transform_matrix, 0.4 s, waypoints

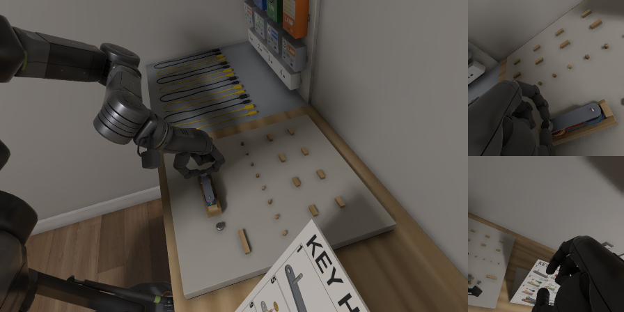R 298 46 563, 0 0 -100, 100 0 0, 11, tips 18 29 106, 17 65 108, 6 44 74, -10 40 66, -21 39 60. L 352 215 69, 0 0 -100, -90 -43 0, 3, tips 15 -34 106, 23 -59 108, 7 -45 70, -10 -42 62, -22 -41 56. Base. Camera 472 -204 533, -8 71 -70, 99 -1 -12
right matrix: 0.001 1.000 -0.002 0.298 1.000 -0.001 -0.004 0.046 -0.004 -0.002 -1.000 0.563; gripper: 0.011; thumb: 0.018 0.029 0.106; index: 0.017 0.065 0.108; middle: 0.006 0.044 0.074; ring: -0.010 0.040 0.066; little: -0.021 0.039 0.060
left matrix: 0.431 -0.902 0.000 0.352 -0.902 -0.431 -0.002 0.215 0.002 0.000 -1.000 0.069; gripper: 0.003; thumb: 0.015 -0.034 0.106; index: 0.023 -0.059 0.108; middle: 0.007 -0.045 0.070; ring: -0.010 -0.042 0.062; little: -0.022 -0.041 0.056
base: 0.000 0.000 0.000

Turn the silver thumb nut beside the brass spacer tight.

right matrix: 0.000 1.000 0.000 0.298 1.000 0.000 0.000 0.046 0.000 0.000 -1.000 0.563; gripper: 0.012; thumb: 0.018 0.028 0.106; middle: 0.006 0.044 0.075; ring: -0.010 0.041 0.066; little: -0.020 0.039 0.060
left matrix: 0.430 -0.903 0.004 0.352 -0.903 -0.430 0.003 0.216 -0.001 -0.005 -1.000 0.068; gripper: 0.000; thumb: 0.009 -0.037 0.106; index: 0.027 -0.056 0.108; middle: 0.007 -0.045 0.069; ring: -0.010 -0.042 0.063; little: -0.021 -0.041 0.055
